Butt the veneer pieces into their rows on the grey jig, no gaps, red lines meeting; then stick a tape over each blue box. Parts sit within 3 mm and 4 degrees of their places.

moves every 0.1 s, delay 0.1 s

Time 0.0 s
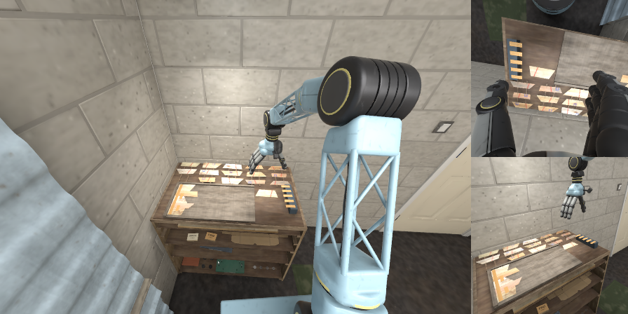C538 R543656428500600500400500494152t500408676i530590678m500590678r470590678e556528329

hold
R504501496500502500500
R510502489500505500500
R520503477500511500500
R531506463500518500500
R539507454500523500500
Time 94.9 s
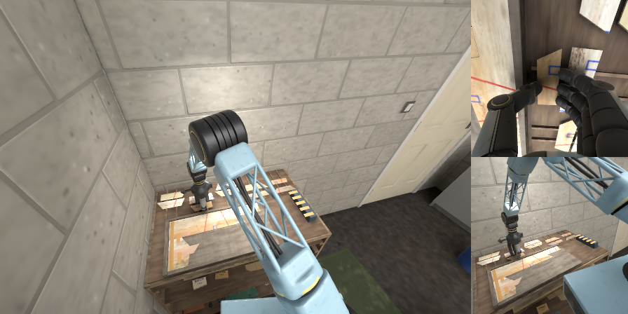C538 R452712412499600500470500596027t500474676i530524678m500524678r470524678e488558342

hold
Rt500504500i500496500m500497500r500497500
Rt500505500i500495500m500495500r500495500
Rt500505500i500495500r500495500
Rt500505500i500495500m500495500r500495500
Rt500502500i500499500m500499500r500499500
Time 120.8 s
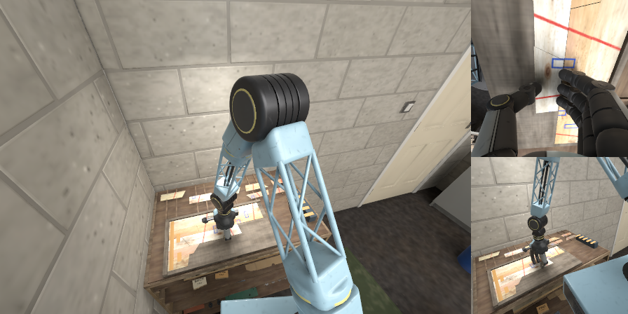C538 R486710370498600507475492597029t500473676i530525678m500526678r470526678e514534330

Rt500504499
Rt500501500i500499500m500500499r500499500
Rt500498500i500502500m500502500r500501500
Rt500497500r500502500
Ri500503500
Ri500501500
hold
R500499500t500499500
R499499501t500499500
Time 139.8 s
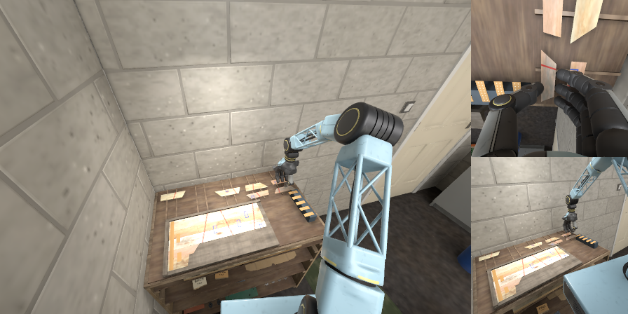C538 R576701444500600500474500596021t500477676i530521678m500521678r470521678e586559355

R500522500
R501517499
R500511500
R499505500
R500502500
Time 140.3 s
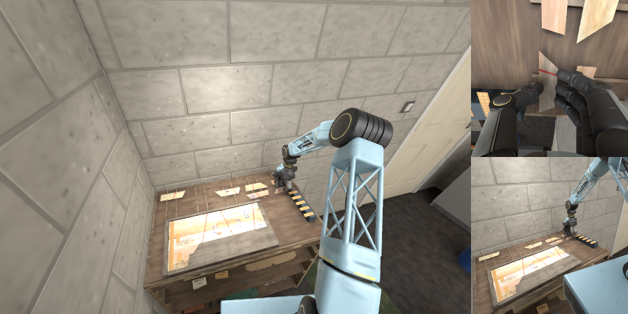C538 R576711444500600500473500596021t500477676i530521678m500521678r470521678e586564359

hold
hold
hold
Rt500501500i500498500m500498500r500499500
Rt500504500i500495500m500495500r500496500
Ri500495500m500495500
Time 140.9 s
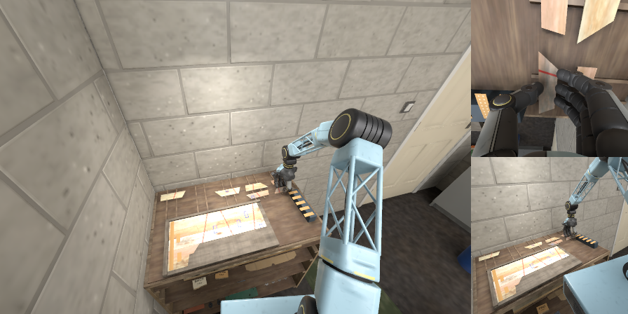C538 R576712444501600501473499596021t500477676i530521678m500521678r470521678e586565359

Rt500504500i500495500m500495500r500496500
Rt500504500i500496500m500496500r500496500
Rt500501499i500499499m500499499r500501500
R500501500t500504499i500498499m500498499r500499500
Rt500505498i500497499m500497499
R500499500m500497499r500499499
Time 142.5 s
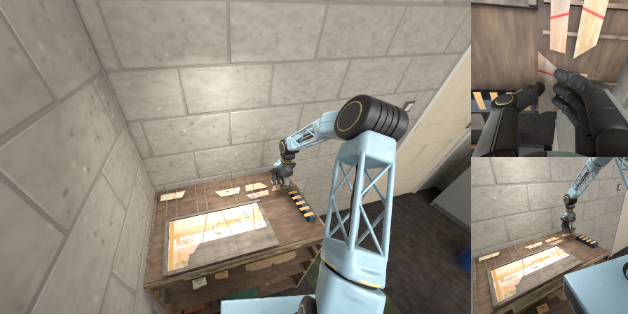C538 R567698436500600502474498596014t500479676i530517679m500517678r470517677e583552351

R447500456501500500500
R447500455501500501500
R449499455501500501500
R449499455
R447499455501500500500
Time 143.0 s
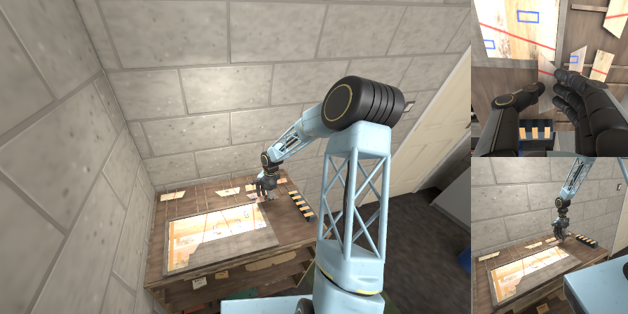C538 R539697413499600505474495596014t500479676i530517679m500517678r470517677e567539343

R447500455e467485485
R448500455501500501500
R449500456
R450500457501501501500
R451500459e466491485
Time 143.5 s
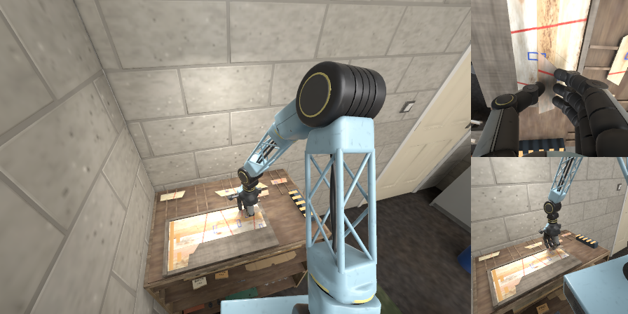C538 R512697389499600507474493596014t500479676i530517679m500517678r470517677e548531334

R455501462501500500500e469494487
R459503464e469496488
R458506464501500501500e467498489
R455511461e467502494
R453515459501500501500e466507499
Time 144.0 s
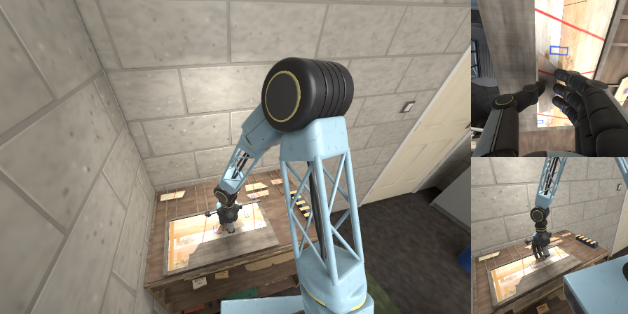C538 R488699369498600510475490596014t500479676i530517679m500517678r470517677e529527326

R452517459e465510501
R454517461501500500500e466511502
R466514470e471510499
R479509481501500501500e478505496
R491503492e489502497
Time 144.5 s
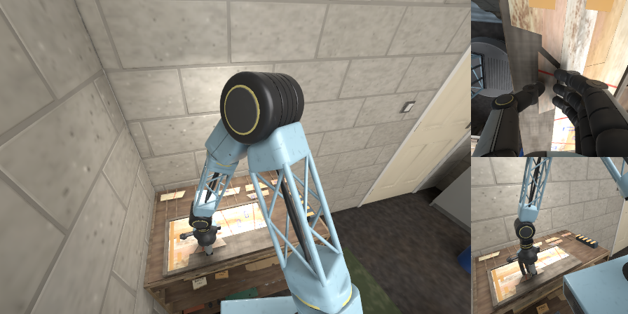C538 R467707351498599511474489596014t500479676i530517679m500517678r470517677e511532326

Re497500499
R500500500
hold
R501501501
R502504505499501500500
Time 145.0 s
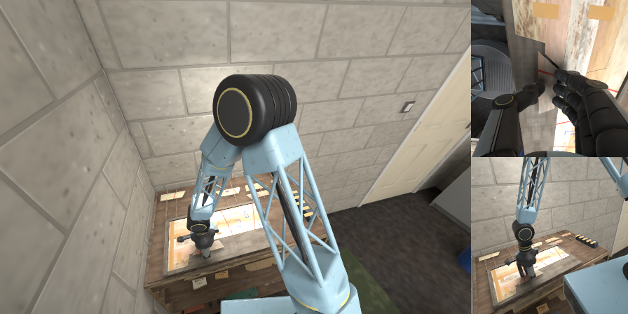C538 R465708349497599512475488596014t500479676i530517679m500517678r470517677e508532325

R503506508
R502505507
R500502503500500501500
hold
hold
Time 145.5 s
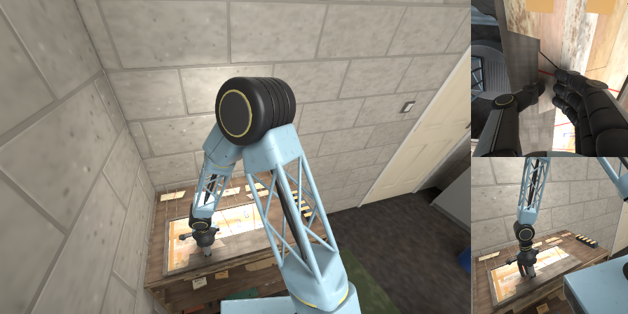C538 R466710352497599511475489596014t500479676i530517679m500517678r470517677e508534328

hold
Rt500503499i500499499m500499499r500500501
Rt500500499i500501499m500501499r500502501
Rt500499500i500503500m500502500r500503501
Rt500498500i500503500m500502500
Ri500502500
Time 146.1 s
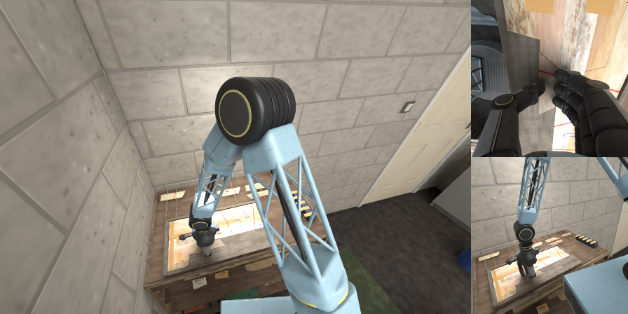C538 R465710352497599511475489596014t500480675i530518678m500518678r470518678e508534328

hold
R500499500
R499498500500499500500
R499499503
R500500505
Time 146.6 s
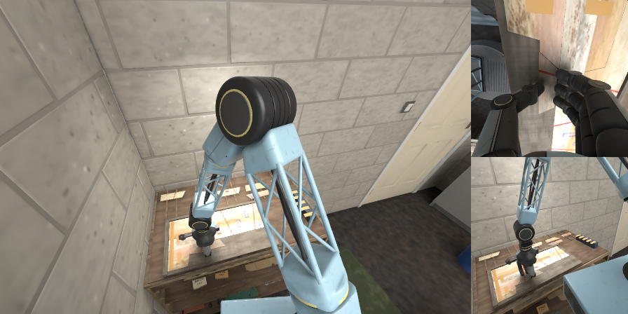C538 R465709352497599511475489596018t500478676i530520678m500519678r470519678e509534328

R500500504
R500499502
hold
R501500500t500501500
R501500498
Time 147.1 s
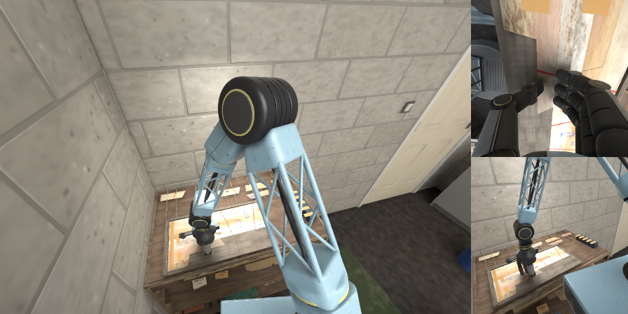C538 R465709353497599511475489596019t500477676i530520678m500519678r470519678e510534329

R501498494
R497490487
R494485484
R495488489
R498496496
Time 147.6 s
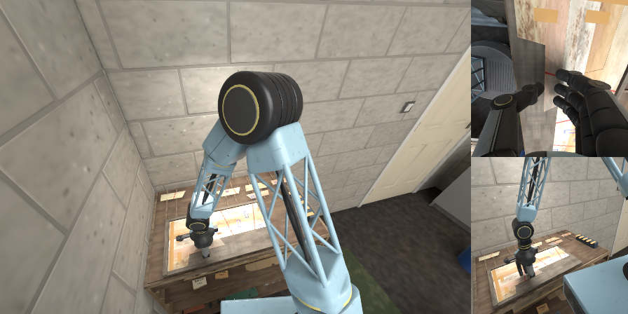C538 R464705349497599511475488596018t500478676i530520678m500519678r470519678e510532325

hold
hold
R507496507t500498500i500502500m500502500r500502500
R515493517499500500500
R527492532t500499500e528498510
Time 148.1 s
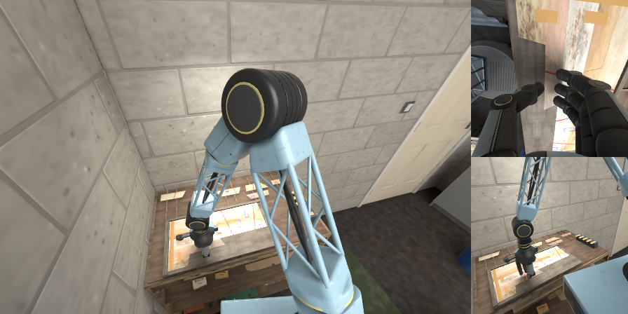C538 R465704350497599511474489596019t500477676i530520678m500520678r470520678e512531324

R537493544498500499500e528498509
R542495551498499499500e526500511
R544498554498499500500e524503514
R545500554498499500500e520505515
R544500553498499499500e520508516
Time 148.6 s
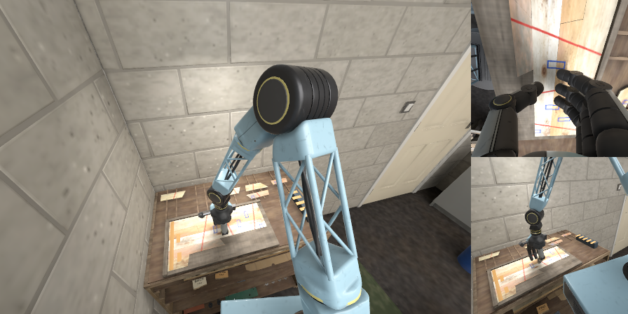C538 R485701374497600507474492596021t500477676i530521678m500521678r470521678e526531330

R544500553
R545500554499499499500
R546500554498499499500
R545500554498499499500
R545502554499499499500
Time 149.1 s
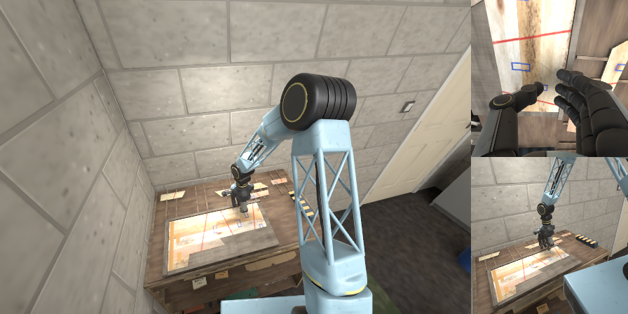C538 R509701402499600503472497596021t500477676i530522678m500521678r470521678e542537341

R545504554499499499500
R544508553499499499500
R541510550499499499500
R532509538
R521506525500500500500
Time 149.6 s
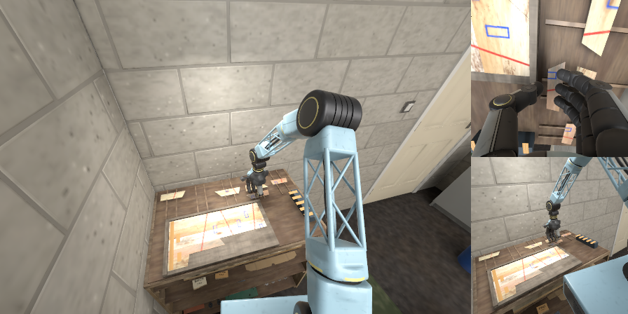C538 R532705429500600500470500595021t500477676i530522678m500521678r470521678e557549354

R509502511
R503501503
hold
hold
hold
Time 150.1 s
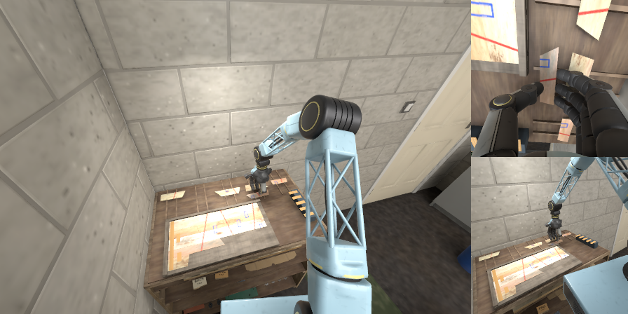C538 R536706434500600500470500595021t500477676i530522678m500521678r470521678e561554358

hold
R499507499
R499513499
R500514499
R500510500
R500506499
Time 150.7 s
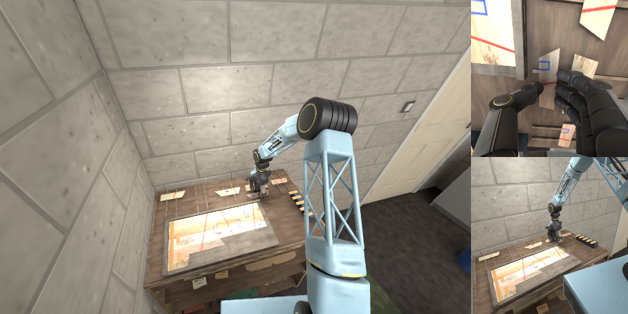C538 R536710433500600500470500595021t500477676i530522678m500521678r470521678e560556359

R500503500
R500501500
hold
hold
Rt500504500i500496500m500496500r500496500
Rt500505500i500495500m500495500r500495500
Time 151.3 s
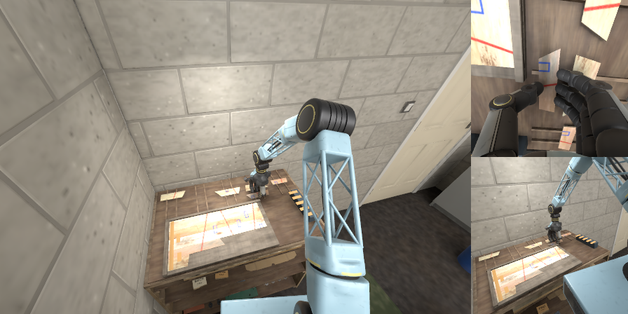C538 R535712433500600500470500595021t500477676i530521678m500521678r470521678e560557360

Rt500505500i500495500m500495500r500495500
Rt500505500i500495500m500495500r500495500
Rt500503499i500499499m500499499r500499499
Rt500505498i500498499m500498499r500498499
R500498500
R500493500
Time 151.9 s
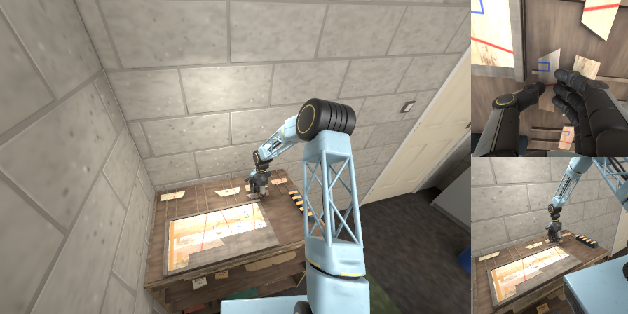C538 R535712433500600500470500595014t500480676i530517678m500517678r470517678e560557360

R500485498501500500500
R499477496e503484487
R494475486e500480483
R488480472501501500500e495475479
R481487458
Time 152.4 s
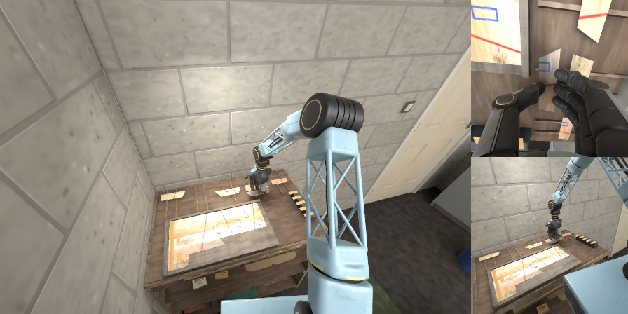C538 R534703431500600501470499595014t500480676i530518678m500518678r470518678e560551355

R477494448502501500500
R476499443502501501500
R475500442502501501500
R475499442502501501500
R475500442502501501500
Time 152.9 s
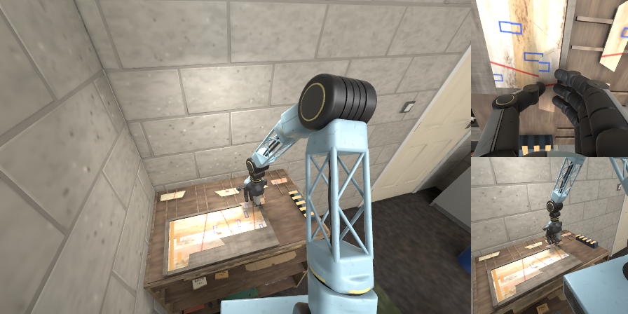C538 R523700405499600505472495596014t500480676i530518678m500518678r470518678e551536341

R475504442
R476508444501501500500e471489481
R477511448502501500500e474493486
R480511455e477496490
R483510460501501501500e475498491
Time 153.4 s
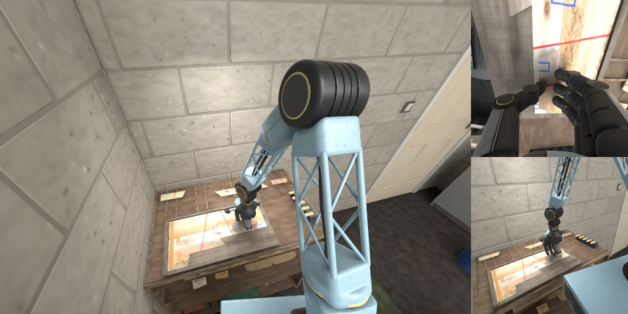C538 R510703375498600510474490596014t500480676i530518678m500518678r470518678e536528330

R486509467e473499491
R489508474e472500491
R493505484500500500500e480501494
Re492500498
R500500499
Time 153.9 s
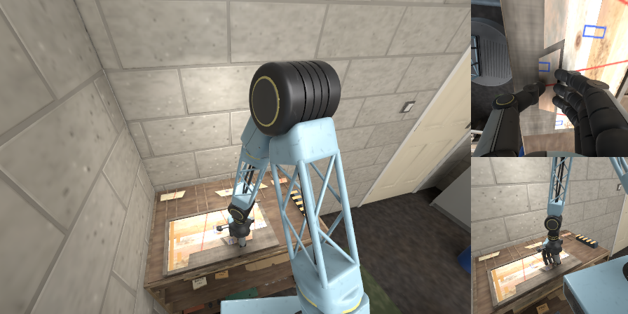C538 R503707360497599511475489596014t500480676i530518678m500518678r470518678e523528325

hold
hold
R497503502
R491506504
R489507505
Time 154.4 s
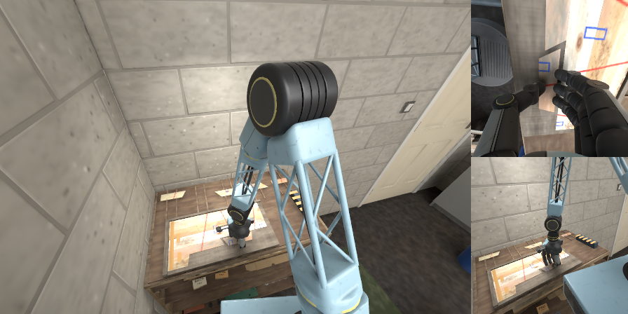C538 R502708360497599511475489596014t500480676i530518678m500518678r470518678e521528325

R492504503
hold
hold
hold
Rt500504498i500498499m500498499r500498499
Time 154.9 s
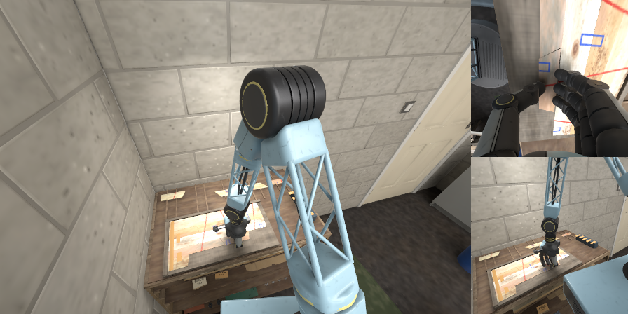C538 R499710361497599511475489596014t500480676i530518678m500518678r470518678e519530327

Rt500501499i500500499m500500499r500500499
Rt500499500i500501500m500501500r500501500
Rt500498500i500502500m500502500r500502500
hold
Rt500497500
hold
R500499500500499500500
R499499501
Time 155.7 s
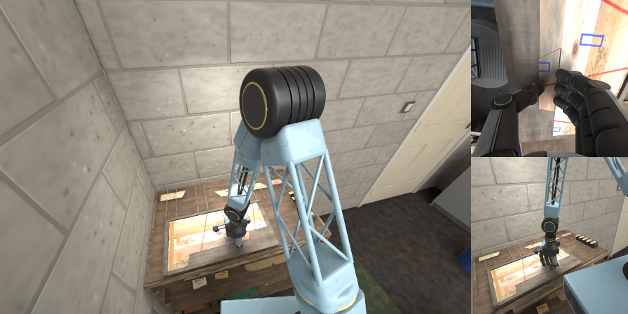C538 R499710361497599511475489596018t500478676i530520678m500520678r470520678e519530327

R497499503
R496500504t500501500
R497500503
hold
hold
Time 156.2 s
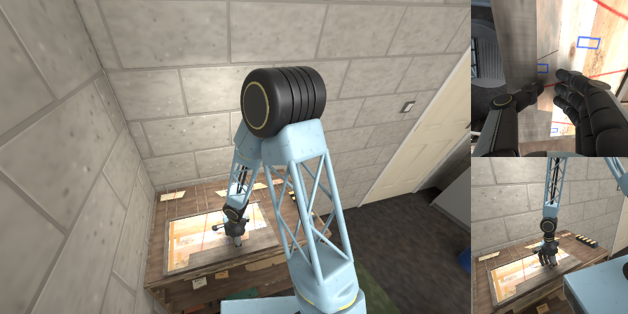C538 R498710362497599511474489596019t500477676i530520678m500520678r470520678e519530327

R500500499
R501500496
R499494491
R495486485e506488483
R494485486e507489484
R497492493e504494492
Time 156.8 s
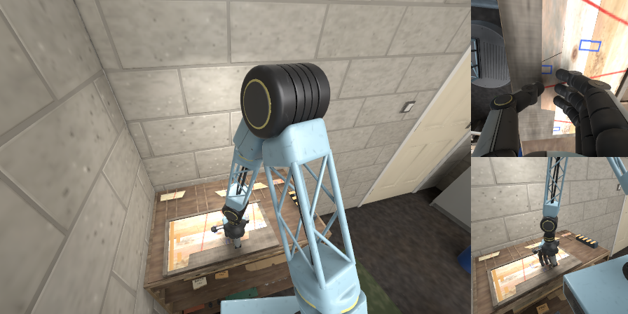C538 R497707358497599511474489596018t500478676i530520678m500520678r470520678e520528324

Re502499499
hold
hold
R504498504t500499500i500502500m500502500r500502500
R510495513
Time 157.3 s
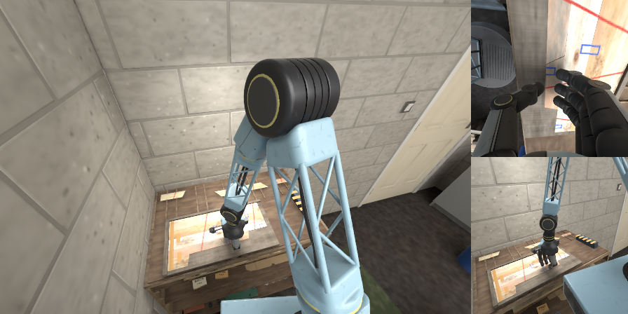C538 R496705357497599511474489596018t500478676i530520678m500520678r470520678e521526322

R518492524i500501500m500501500r500501500
R526492534499500500500t500499500e535501514
R530494541498500500500e532504515
R535497549e528508518
R540499555499500500500e526511520
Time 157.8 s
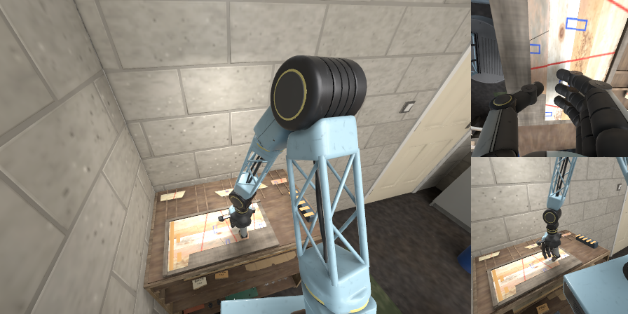C538 R506702370498600510474490596021t500477676i530521678m500521678r470521678e534527327

R543500558498500500500e528514523
R543500557e532516524
R542500557499500499500e534518524
R543500558499500499500e533520524
R543500559e531522523
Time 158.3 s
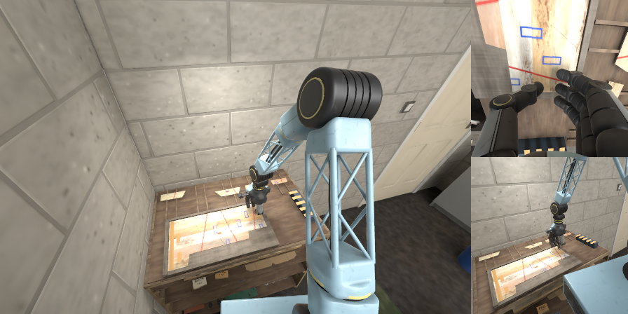C538 R528701400498600506474494596021t500476676i530521678m500521678r470521678e551534339

R543500559499500499500
R543500559499501499500
R543501559499501500500
R544503559499500500500
R544505558
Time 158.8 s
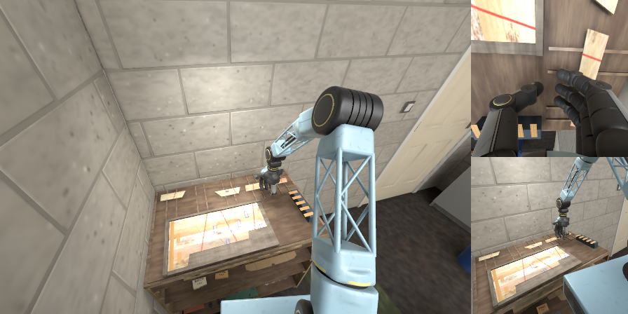C538 R551701431499600503475497597021t500476676i530521678m500521678r470521678e567548351

R541508557500500499500
R538509553500500499500
R530509541500500499500
R520507527500500499500
R509503513
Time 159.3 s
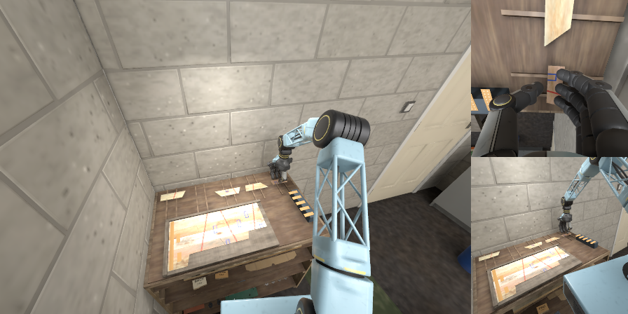C538 R572705458499600500475500597021t500476676i530521678m500521678r470521678e576569365

hold
hold
hold
hold
hold
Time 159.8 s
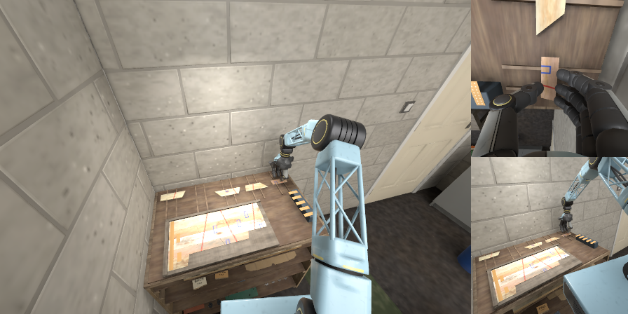C538 R574706462500600500475500597021t500476676i530521678m500521678r470521678e577572367

R499507501500501500500
R499513502
R499514501500501500500
R500509500
R500505500
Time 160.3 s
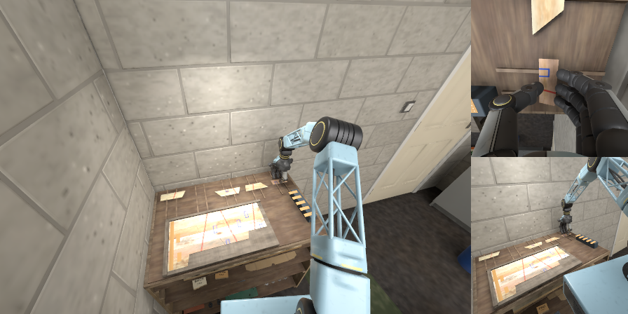C538 R574711462500600500476500597021t500476676i530521678m500521678r470521678e576574368

R500504500
hold
hold
hold
hold
Rt500503500i500496500m500496500r500496500
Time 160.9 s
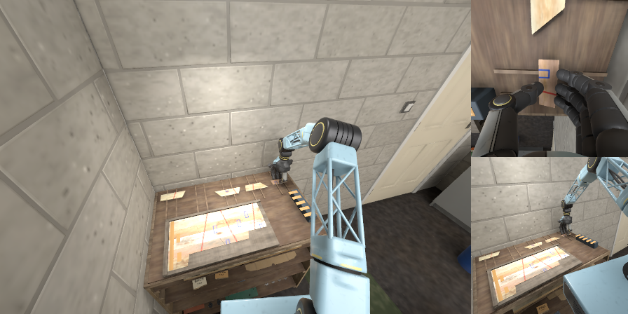C538 R574712462500600500476500597021t500477676i530521678m500521678r470521678e576575369

Rt500505500i500495500m500495500r500495500
Rt500505500i500495500m500494500r500495500
Rt500505500i500495500m500495500r500495500
R500500500t500502499i500499499m500499499r500499499
Rt500505498i500497499m500497499r500498499
R500498500
R500493500m500497499
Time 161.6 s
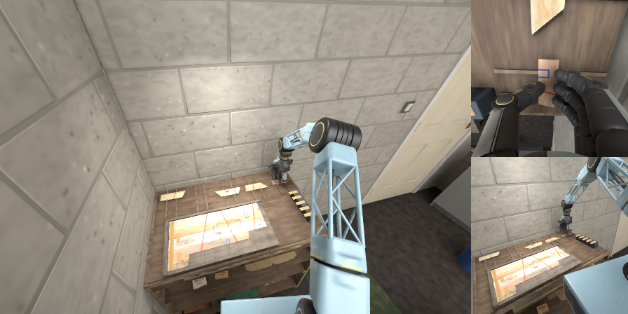C538 R574712462500600500476500597014t500480676i530517678m500517678r470517678e576575369

R500484499500501500500
R499476496500504500500
R494473487499512500500
R488477472499525500500e488467483
R483482461498536500500e481462479
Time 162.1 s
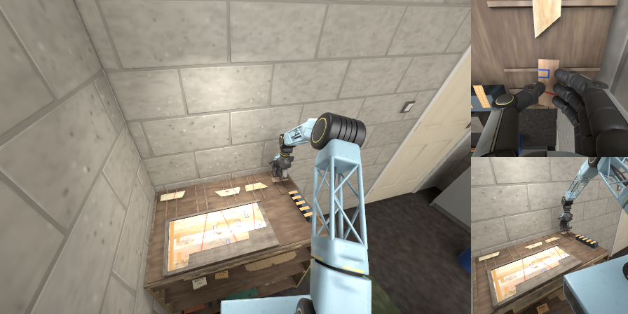C538 R573703460500600500484500599014t500480676i530517679m500517679r470517678e575568365

R481488454498543500500e475463479
R479494451498546500500e472467479
R478498449498548501500
R479499447498550501500
R478502445497552502500
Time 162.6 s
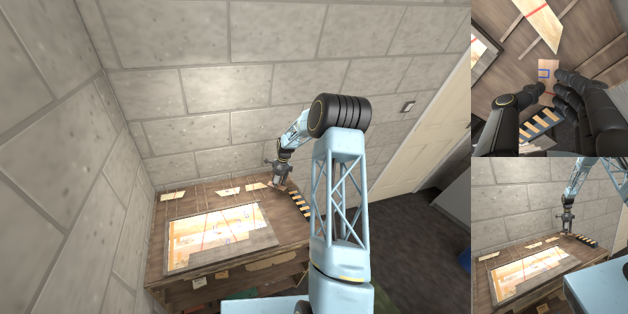C538 R563698436498600499557502582014t500480676i530517679m500517679r470517678e562549353

R477505444498552502500
R477506443498552502500
R477505443499553502500
R477504444499553502500
R477503443499553502500
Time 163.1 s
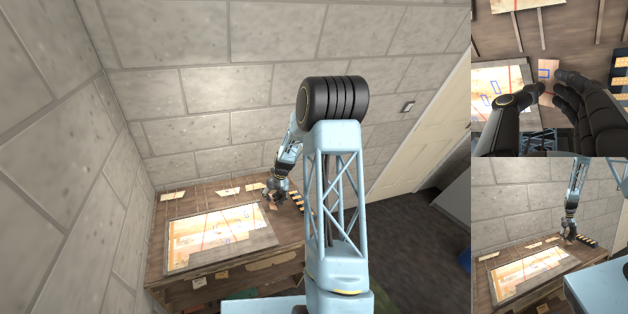C538 R551700407494600501600506501014t500480676i530517679m500517679r470517678e547536341

R477506443500552502500
R477510444500552501500
R477514446500551501500
R479514450501546501500
R486511462501534500500
